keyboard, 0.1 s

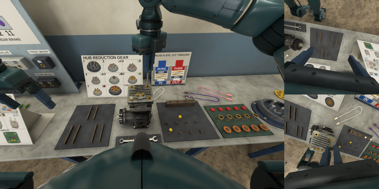R 25 199 340, 0 100 0, 80 0 60, 12. L -357 244 190, 0 100 0, -100 0 0, 110. Base. Head 0 46. Camera 1323, 0 72 70, 100 0 0

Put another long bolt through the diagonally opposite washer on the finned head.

R> d1 f3 x12
